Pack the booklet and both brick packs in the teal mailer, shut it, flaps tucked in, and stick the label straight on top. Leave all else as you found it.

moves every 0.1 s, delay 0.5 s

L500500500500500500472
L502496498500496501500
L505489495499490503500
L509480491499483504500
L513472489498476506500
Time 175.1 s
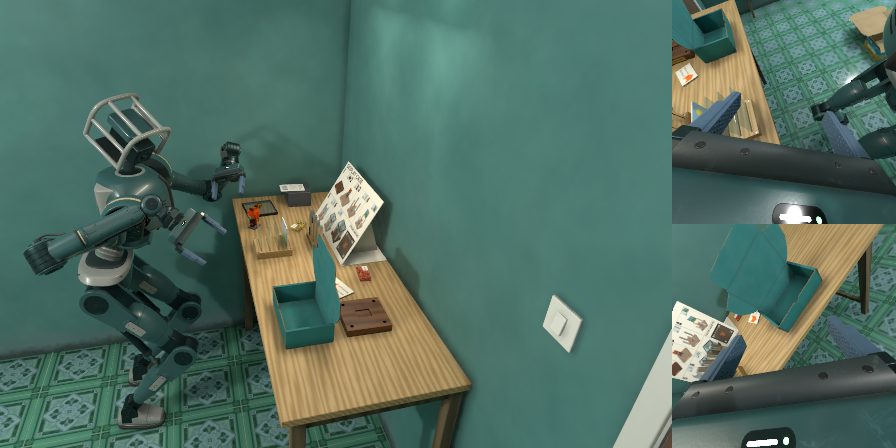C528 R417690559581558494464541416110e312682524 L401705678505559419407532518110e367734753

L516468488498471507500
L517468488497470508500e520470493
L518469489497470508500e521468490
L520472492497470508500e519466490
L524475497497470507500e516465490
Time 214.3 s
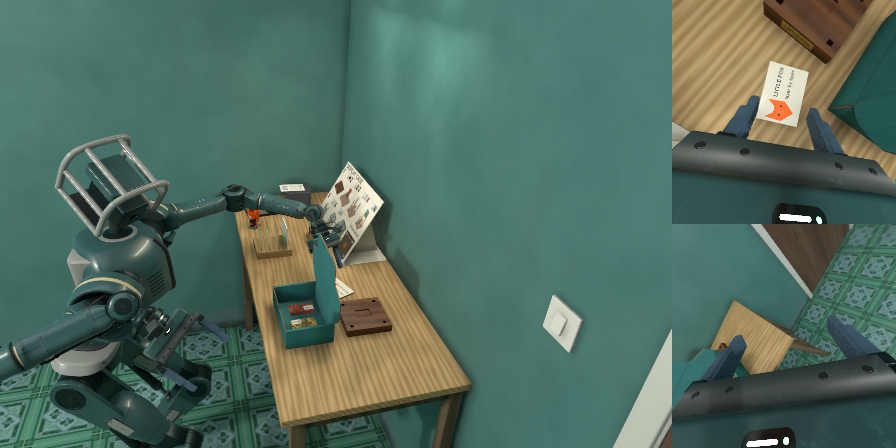C528 R441690441580558487457541420110e333681416 L511744604533584456421499439065e419694641

hold
L500500499500500500527
L500501497
L500501496
L499502496
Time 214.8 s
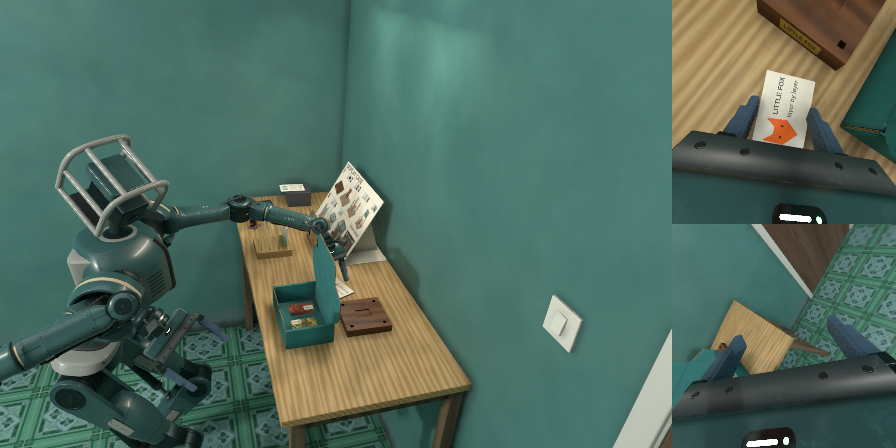C528 R441691441580558487457541419110e333681416 L513751601533584457421500439065e421697638

L499503497
L500504499
L500504499
L500504499
L500504500
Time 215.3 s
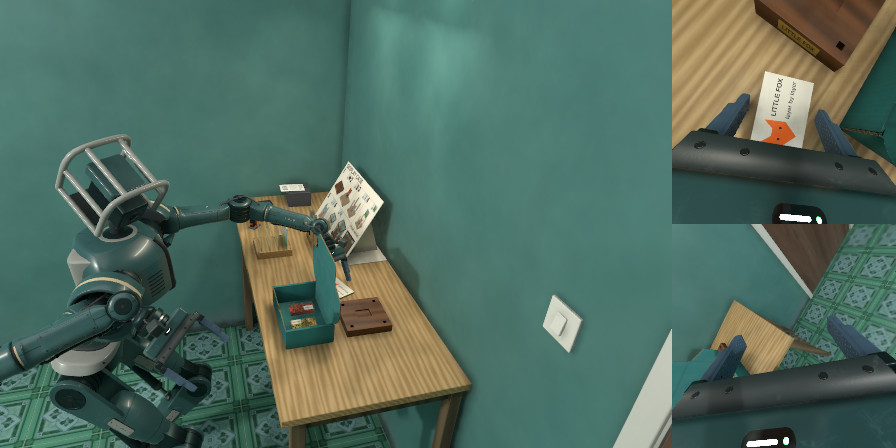C528 R441691441580558487457541419110e333681416 L513751600533584457421500439092e421697638

L500505500
L500504500
L500504500501501500500
L500504500
L500505500
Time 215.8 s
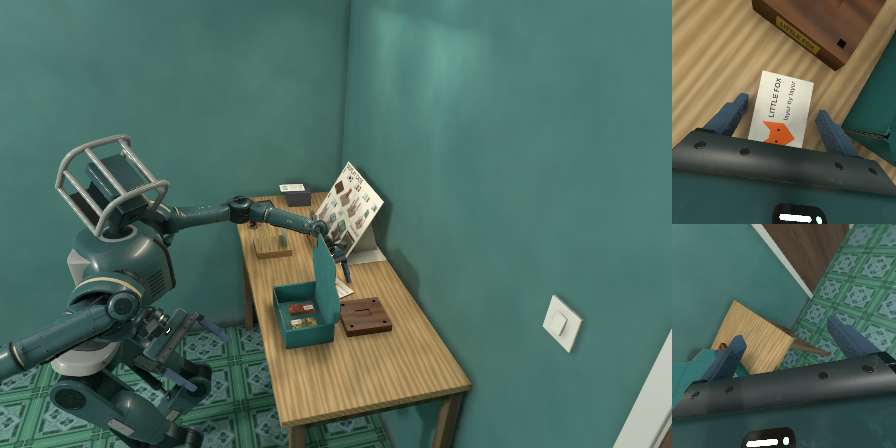C528 R441690441580558487457541419110e333681416 L513754599533584457421500439092e421698637

L500506501
L500500500
hold
hold
hold
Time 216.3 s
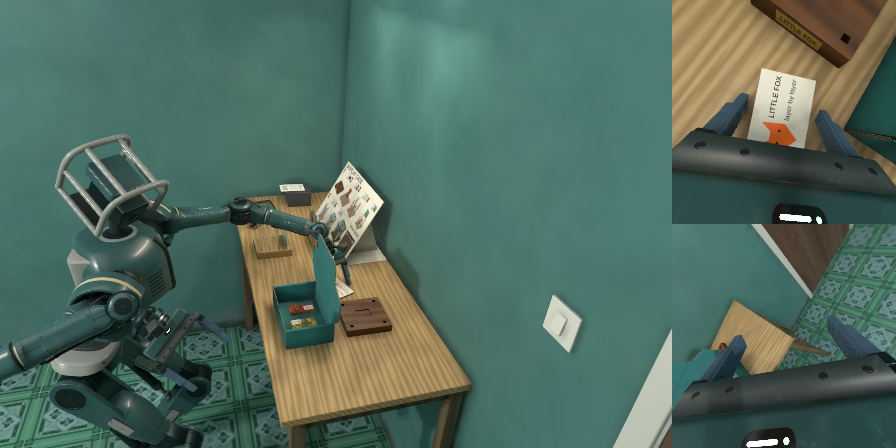C528 R441690441580558487457541420110e333681416 L513755599533584457420500440092e421699637

hold
hold
hold
hold
hold
hold
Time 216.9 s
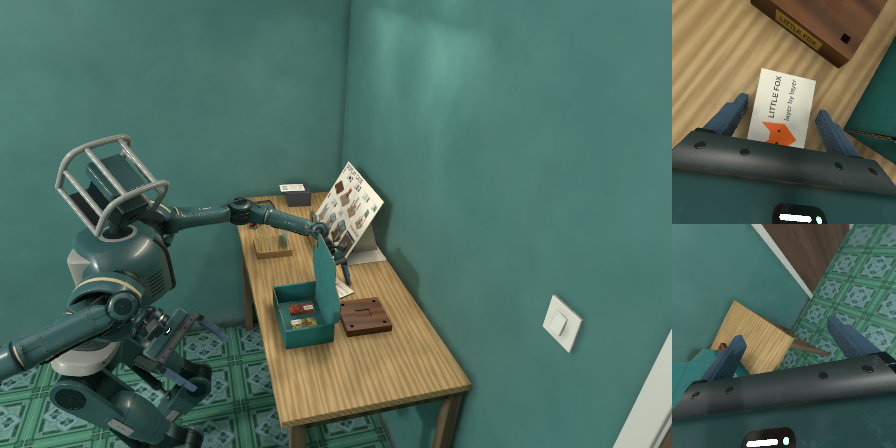C528 R441690441580558487457541419110e333681416 L513755599533584457420500440092e421699637

hold
L500500501
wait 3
R500500500500500500460 L500500500500500500460
R500500500500500500460 L500500500500500500460
R500500500500500500460 L500500500500500500460
R500500500500500500460 L500500500500500500460
R500500500500500500460 L500500500500500500460
R500500500500500500460 L500500500500500500490
R500500500500500500461 L500501500500500500490
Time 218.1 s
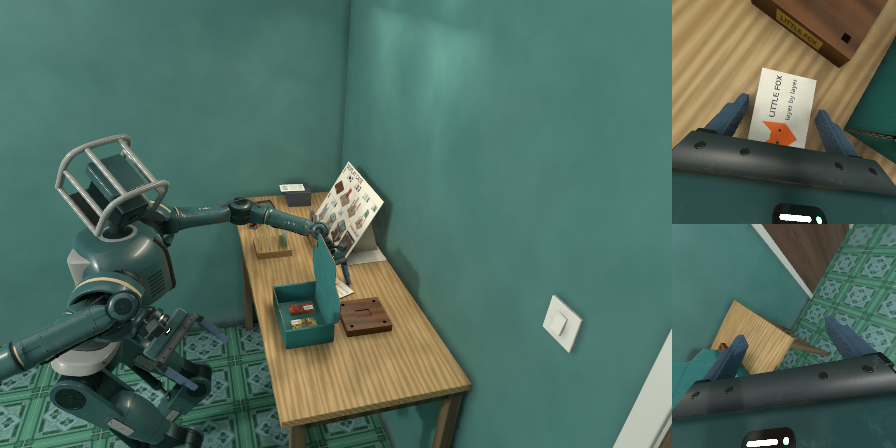C528 R441690441580558487457541419096e333681416 L513755600533584457420500440081e421699637

L500501500500500500490
hold
hold
hold
hold
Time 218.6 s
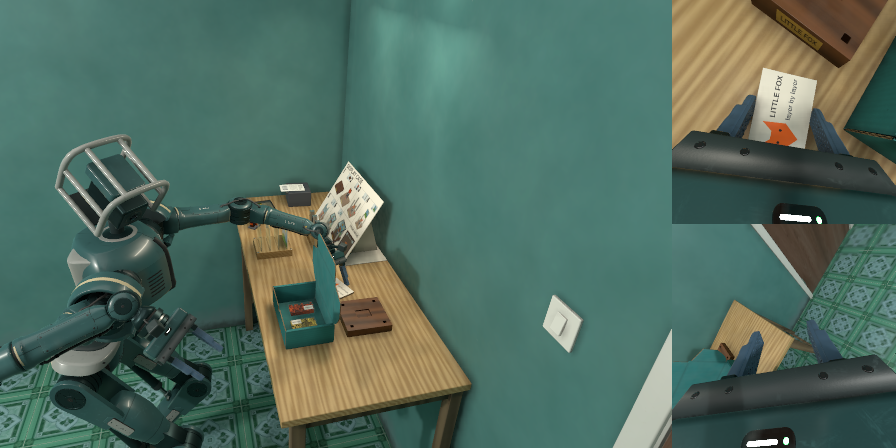C528 R441690441580558487457541419051e333681416 L513755600533584457420501440073e421699637

R501500501500499500500 L500499500
R506503506500494499500 L499490501
R513506513501487498500 L497478503
R523509525501478496500 L492466510500497500500
R531510536501469494500 L484462518499494500500
R535508545499464492500 L473466530499490500500
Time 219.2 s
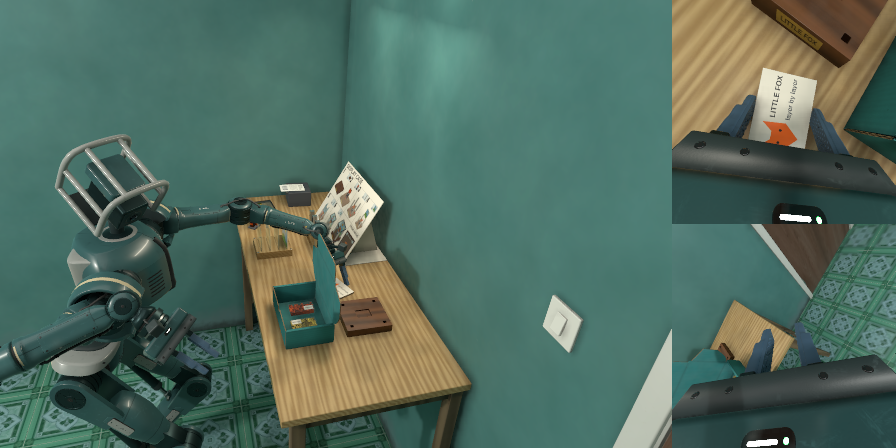C528 R441690441580558487457541419030e333681416 L513755600533584457420501440073e421699637

R537505551497463491500 L464474538500486501500
R537504555494463492500 L457479539500484501500
R535504555491464493500 L452480533500484501500
R534504555488465494500 L447481519500483501500
R533505553485466494500 L445483503500482501500e454487526
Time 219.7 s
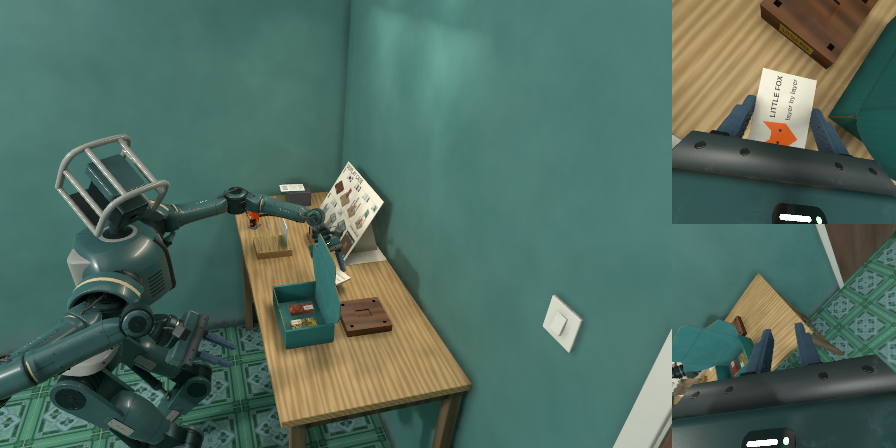C528 R453694456582552524498543410030e343686412 L506740607537584460425501433073e413690649

R533508550482467496500 L451486481500481501500
R533509546478468497500e586509526 L461489463500480501500
R535509540475469498500e583501536 L474493450500479501500
R536507534473471498500 L486495443500480501500
R537505529472472497500 L495498440500481501500
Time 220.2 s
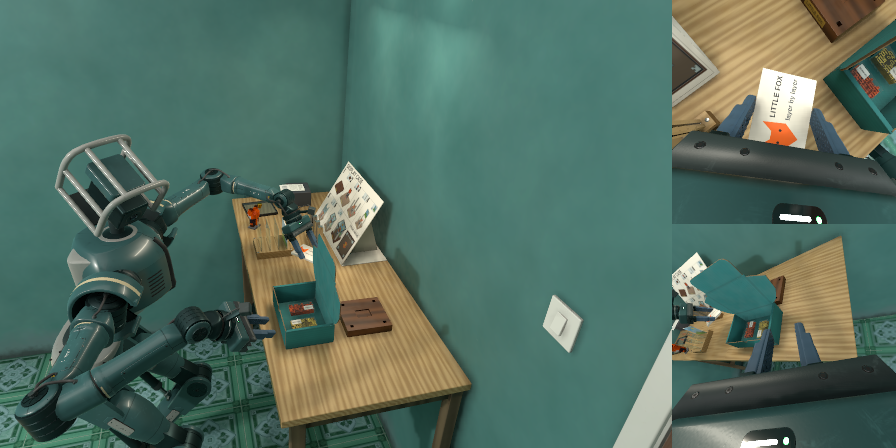C528 R470696485559551562559525423030e381693409 L481730619547584473449501414073e387682668

R537501527471473496500 L502499439499482500500
R537500528471474495500 L507501439499482500500e548479444
R537499531471474493500 L511502441499481500500
R535503532472475492500 L516503444500479500500
R530506531474478492500 L519504449500479500500
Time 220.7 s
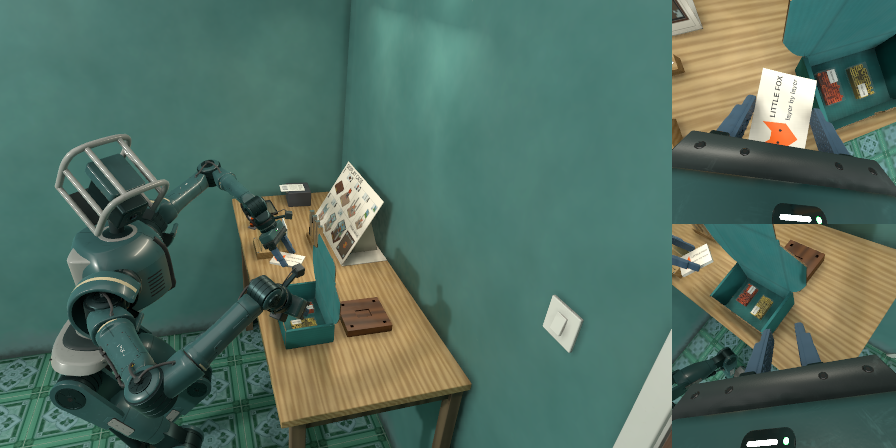C528 R488700505527576558593495463030e421693431 L469726594553584491482501402073e396673660

R523508524479483493500 L517504460500483500500
R515507516486489495500 L512502473499488499500
R508504507493495497500 L506501487499493499500
hold
R501500500 L501500500
